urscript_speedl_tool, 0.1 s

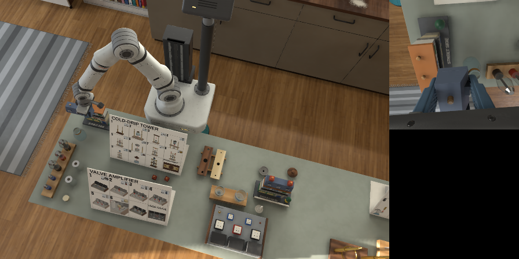R -518 1465 735, -14 99 3, -23 0 -97, 44. Base. Camera 2474, 2 92 40, 100 -3 0

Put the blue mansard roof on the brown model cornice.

speedl(in_tool([0.043, -0.123, 0.017, 0.00, 0.00, 0.00]), a=5)
rq_move(176)
set_base([0.000, 0.000, 0.00])
